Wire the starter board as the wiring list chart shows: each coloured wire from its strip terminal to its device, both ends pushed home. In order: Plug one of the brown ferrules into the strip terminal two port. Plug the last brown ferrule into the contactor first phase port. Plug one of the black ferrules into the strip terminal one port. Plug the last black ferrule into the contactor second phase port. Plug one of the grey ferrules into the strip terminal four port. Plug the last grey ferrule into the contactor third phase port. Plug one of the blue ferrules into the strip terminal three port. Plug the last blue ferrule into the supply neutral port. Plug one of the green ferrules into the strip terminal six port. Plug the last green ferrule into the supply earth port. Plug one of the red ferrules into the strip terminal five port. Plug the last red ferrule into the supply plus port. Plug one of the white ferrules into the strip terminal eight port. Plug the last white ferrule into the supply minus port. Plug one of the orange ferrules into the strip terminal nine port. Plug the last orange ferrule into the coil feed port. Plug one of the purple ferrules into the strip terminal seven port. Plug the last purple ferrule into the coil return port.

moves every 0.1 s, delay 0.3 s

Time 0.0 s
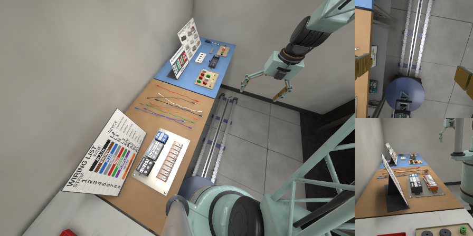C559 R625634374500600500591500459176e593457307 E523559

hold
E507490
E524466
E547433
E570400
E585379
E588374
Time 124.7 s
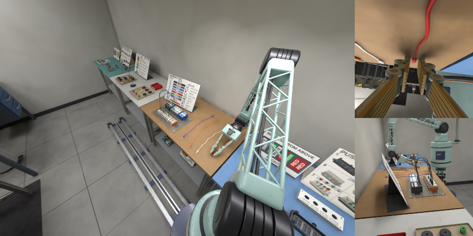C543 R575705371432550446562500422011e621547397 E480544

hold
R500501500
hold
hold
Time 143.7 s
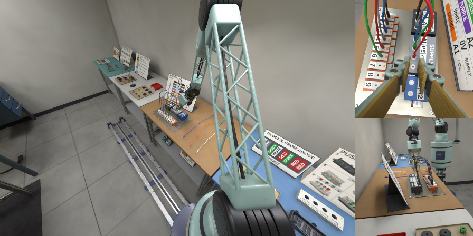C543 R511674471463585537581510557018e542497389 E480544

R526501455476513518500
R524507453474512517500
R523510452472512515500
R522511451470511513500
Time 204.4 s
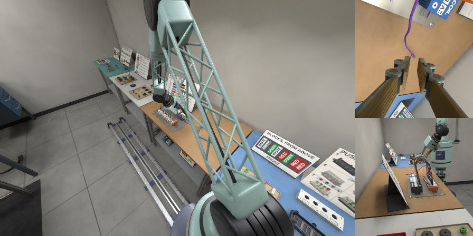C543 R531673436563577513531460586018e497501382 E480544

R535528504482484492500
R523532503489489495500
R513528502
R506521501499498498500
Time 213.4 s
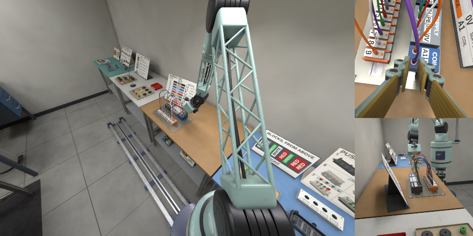C543 R519686461469586539576498565022e546501392 E480544

R524466471497502499529
R526468463496503498500
R522471455495502498500
R513471448494501497500
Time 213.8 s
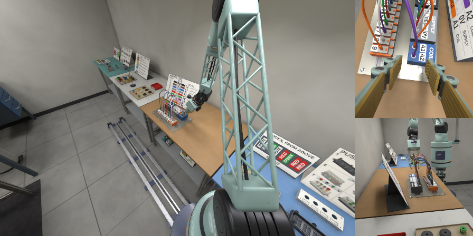C543 R526675453470587539577498564070e550489383 E480544

R503471444494499497500
R496471442494498496500
R493472443494497496500
R492475447495497497500
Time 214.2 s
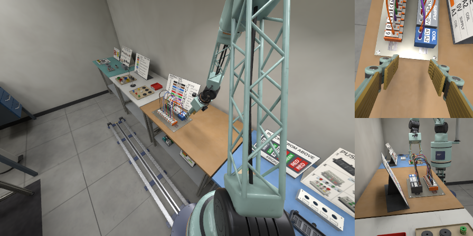C543 R532662433474590535578499562070e552474367 E480544

R494483460496498498500
R496491473496498499500
R496498486
hold
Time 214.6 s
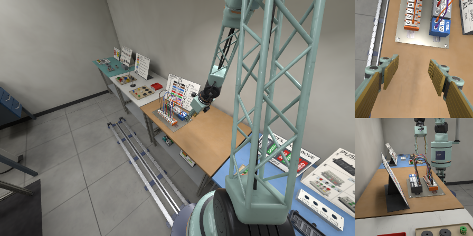C543 R529650412478593530577497564070e548460349 E480544

R499503498
hold
hold
R499501500500500500500
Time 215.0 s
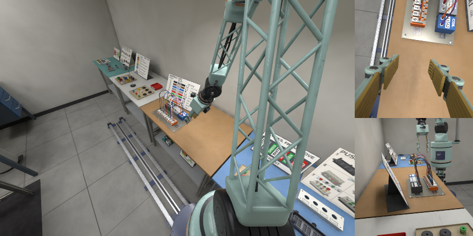C543 R529649409477593528576499565070e548459347 E480544

R500500500
hold
hold
hold
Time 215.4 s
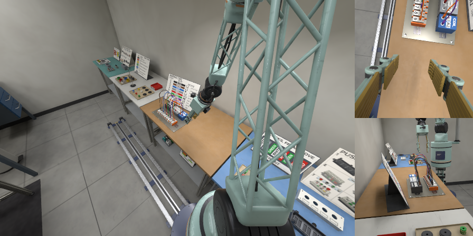C543 R529650409477593528576499565070e548459347 E480544

hold
hold
hold
hold
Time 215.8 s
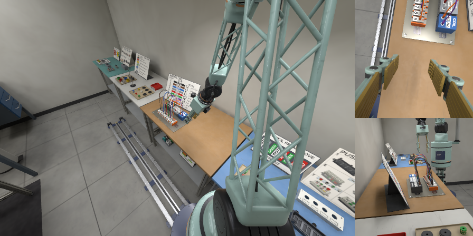C543 R529650409477593528576499565070e548459347 E480544

hold
hold
hold
hold
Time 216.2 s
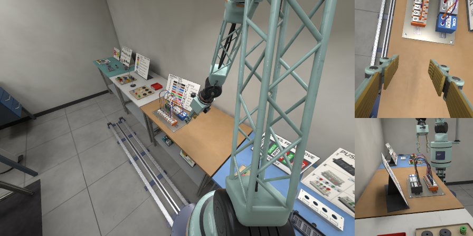C543 R529650409477593528576499565070e548459347 E480544

hold
hold
hold
hold
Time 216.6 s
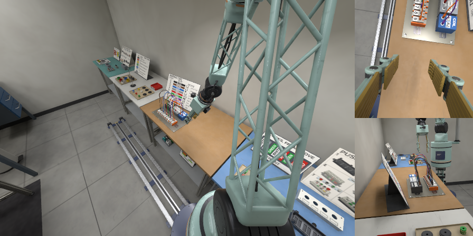C543 R529650409477593528576499565070e548459347 E480544

done
